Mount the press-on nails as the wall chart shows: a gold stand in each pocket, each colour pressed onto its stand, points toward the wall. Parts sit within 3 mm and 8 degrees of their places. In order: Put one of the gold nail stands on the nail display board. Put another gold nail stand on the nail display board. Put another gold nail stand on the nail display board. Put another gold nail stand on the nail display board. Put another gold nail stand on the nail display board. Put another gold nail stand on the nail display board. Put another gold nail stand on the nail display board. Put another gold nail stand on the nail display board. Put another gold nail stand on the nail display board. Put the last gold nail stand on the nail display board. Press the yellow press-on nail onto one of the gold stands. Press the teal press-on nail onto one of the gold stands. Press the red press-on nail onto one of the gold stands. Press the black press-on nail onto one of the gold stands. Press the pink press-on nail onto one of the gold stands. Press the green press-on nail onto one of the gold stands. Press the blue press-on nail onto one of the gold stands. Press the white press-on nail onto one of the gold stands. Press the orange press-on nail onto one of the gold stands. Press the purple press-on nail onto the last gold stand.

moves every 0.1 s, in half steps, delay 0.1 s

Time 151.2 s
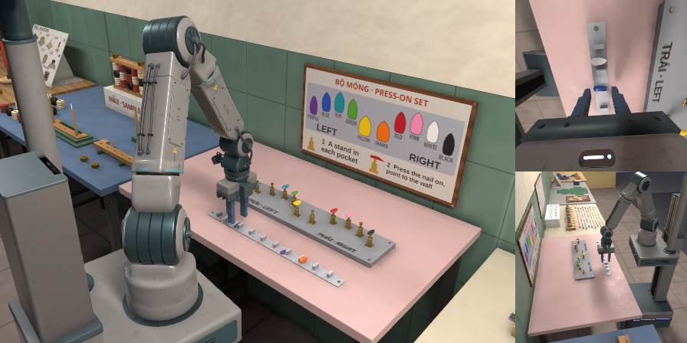C526 R487677541500600500569500572038e457547500

R504526500
R500520500
R500514500
R500508500
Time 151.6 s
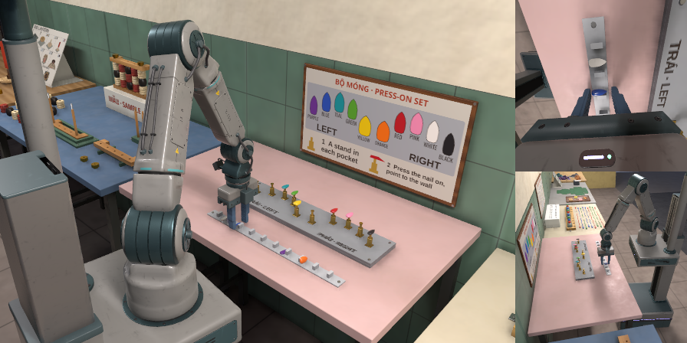C526 R487683541500600500570500572038e459549504

hold
hold
R500500500500500500497
hold
hold
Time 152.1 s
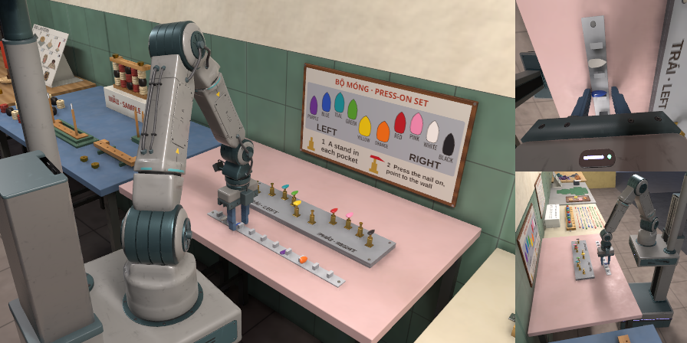C526 R488683541500600500570500572035e459550504

R500500498500500500497
hold
R500500500500500500497
hold
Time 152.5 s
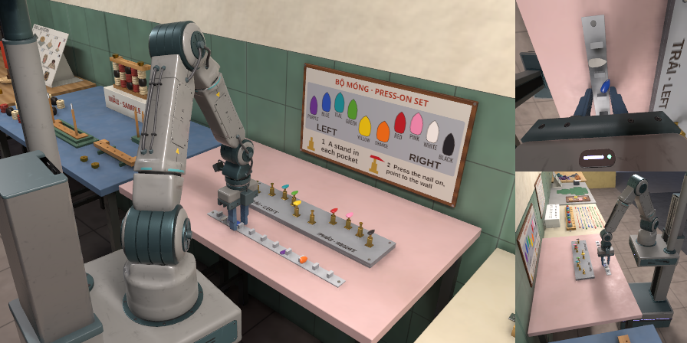C526 R488683541500600500570500572029e459550504

R500500500500500500497
hold
R500498500500500500497
hold
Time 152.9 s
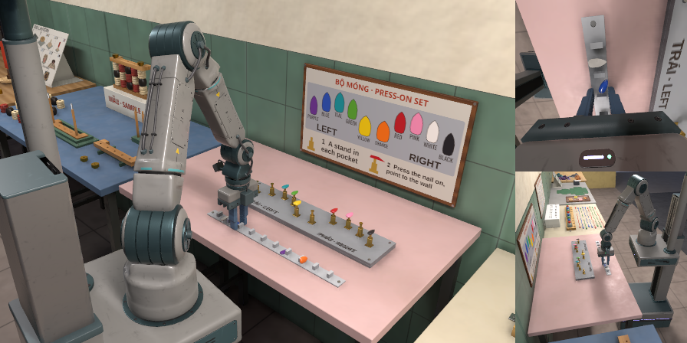C526 R488683541500600500570500572023e459550504

R500500500500500500497
hold
R500500500500500500497
hold
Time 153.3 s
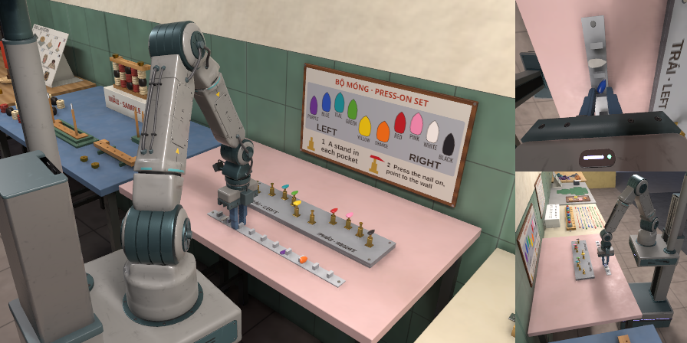C526 R488683541500600500570500572018e459550504

hold
R500498498
R502492496
R505486494
R507484493
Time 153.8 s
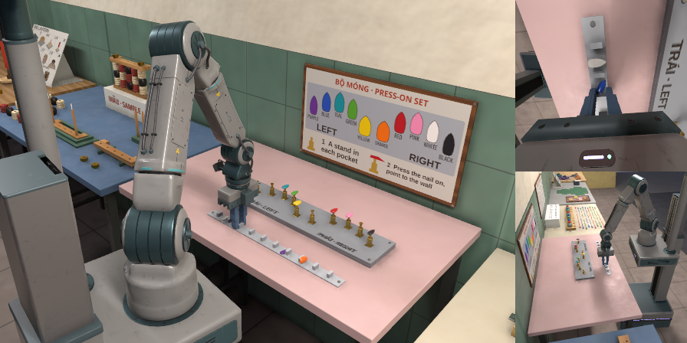C526 R488683541500600500570500572018e459550504

R507486493
R507490493
R507496491
R507500493500500500500
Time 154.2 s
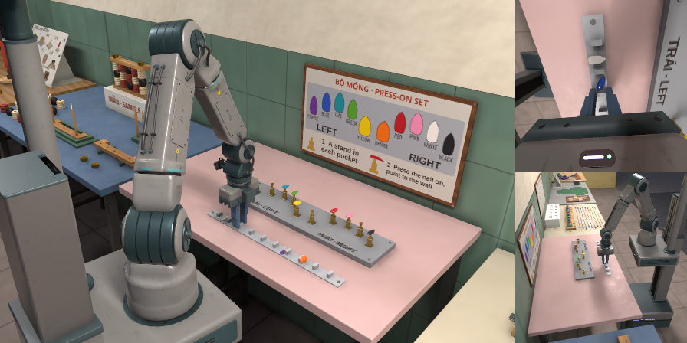C526 R488681540500600500570500572018e459549503

R507502493
R505506492
R505508494
R505508494
